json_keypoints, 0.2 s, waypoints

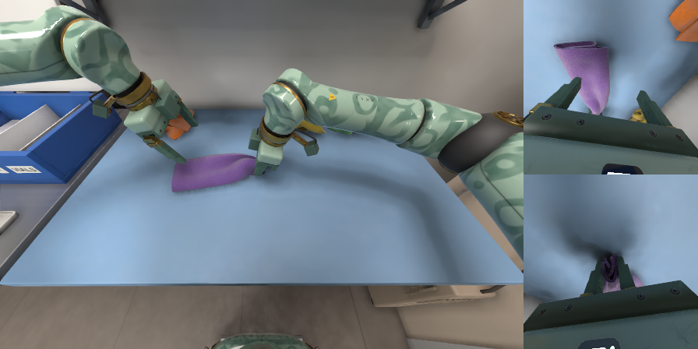R 558 7 820, 14 26 -95, -99 9 -13, 23. L 579 184 894, 20 -29 -94, 97 -10 23, 101. Base. Head 0 50. Camera 241 0 1165, 64 0 -77, 0 -100 0
{"right": {"points": [540.3, -24.6, 934.9, 578.8, 4.8, 823.0, 536.4, 8.4, 817.6]}, "left": {"points": [555.5, 218.6, 1006.2, 637.4, 177.9, 907.9, 520.7, 189.5, 879.8]}, "base": [0.0, 0.0, 0.000], "head": [-0.001, 0.873]}

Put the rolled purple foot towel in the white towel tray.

{"right": {"points": [540.2, -24.3, 934.2, 577.7, 5.1, 822.2, 537.4, 8.5, 817.1]}, "left": {"points": [541.7, 209.1, 1008.7, 607.5, 171.7, 897.2, 485.0, 173.7, 891.7]}, "base": [-0.1, 0.0, 0.000]}
